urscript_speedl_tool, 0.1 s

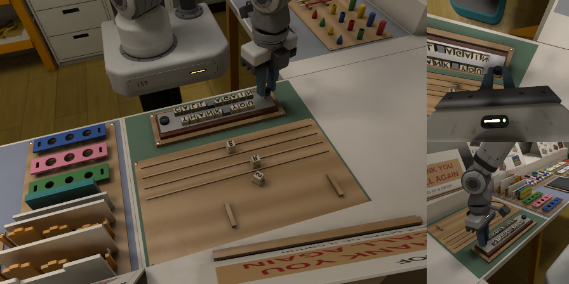R 89 492 583, 0 100 0, 83 0 55, 19. Camera 1349, -5 75 66, 100 6 0

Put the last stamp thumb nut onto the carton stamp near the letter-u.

speedl(in_tool([-0.001, 0.000, 0.022, 0.00, 0.00, 0.00]), a=5)
rq_move(255)
